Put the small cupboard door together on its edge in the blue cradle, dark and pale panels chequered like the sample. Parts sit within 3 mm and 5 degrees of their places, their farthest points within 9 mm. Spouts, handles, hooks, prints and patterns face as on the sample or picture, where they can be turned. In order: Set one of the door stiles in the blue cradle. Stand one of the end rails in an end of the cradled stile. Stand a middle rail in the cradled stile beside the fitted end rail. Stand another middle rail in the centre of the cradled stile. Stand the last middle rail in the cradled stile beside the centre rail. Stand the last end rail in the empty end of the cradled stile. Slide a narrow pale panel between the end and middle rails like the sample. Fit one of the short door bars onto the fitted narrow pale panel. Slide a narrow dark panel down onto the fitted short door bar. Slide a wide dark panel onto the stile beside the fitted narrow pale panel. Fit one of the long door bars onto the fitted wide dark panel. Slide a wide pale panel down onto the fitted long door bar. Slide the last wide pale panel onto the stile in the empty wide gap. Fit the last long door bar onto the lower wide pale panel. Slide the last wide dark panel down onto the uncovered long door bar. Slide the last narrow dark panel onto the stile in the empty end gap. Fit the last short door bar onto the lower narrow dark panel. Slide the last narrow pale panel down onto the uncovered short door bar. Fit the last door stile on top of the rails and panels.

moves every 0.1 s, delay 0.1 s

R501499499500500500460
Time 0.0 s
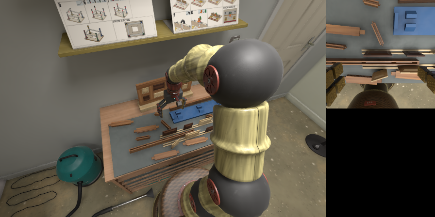C552 R513670374500600500593500537132e532537294

R500498498500502500460
R499497497500505500460
R496497493500511500500
R493500489500517500500
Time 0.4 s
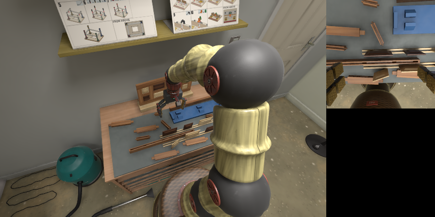C552 R512670373500600499596500529127e532536292

R489504485500525501460
R485509482500532501460
R483515479501537501460
R482521477500540500460
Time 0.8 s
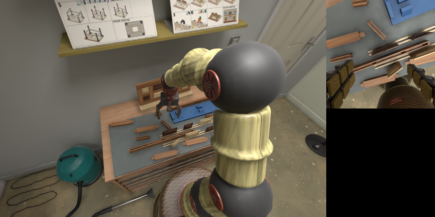C552 R506674366500600500599500486092e530536290

R482524477500542501460
R482526478500543501460
R484528479500542501460
R486528482500540501500
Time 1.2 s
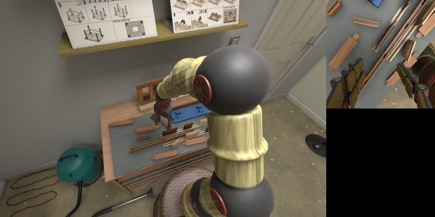C552 R498685357500600500574500432056e526539292

R490525486501535501500
R493521489501529501500
R496516492500521501500
R498510496500514501500
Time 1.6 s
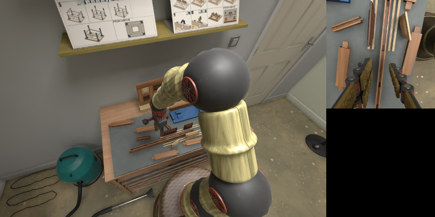C552 R495694353500600501542501409034e523541295

R500505498500507501500
hold
hold
R501498499500500500500
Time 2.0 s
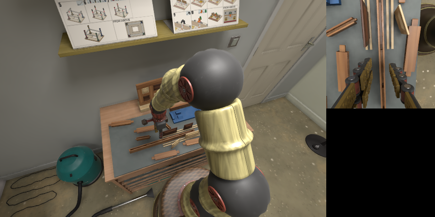C552 R494697352500600501533501406034e522542297

hold
hold
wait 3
R502497499
hold
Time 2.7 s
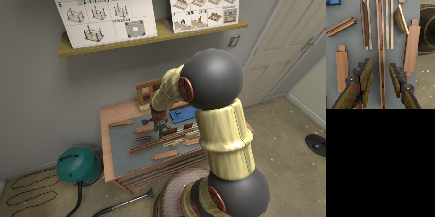C552 R494697352500600501533501406034e522542297

hold
hold
R502499500
R503503499
R504509499500500499500
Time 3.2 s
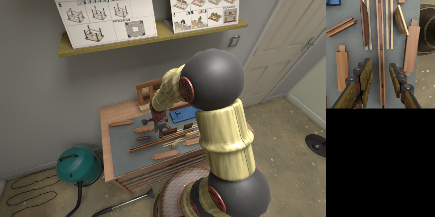C552 R495696352500600501533501406034e522542297

R503518499
R502527499
R501536499
R501541499
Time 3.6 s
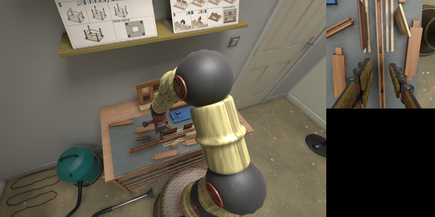C552 R495704352501600500533500406034e520546302

R501538500
R502532499
R502522499
R501513499
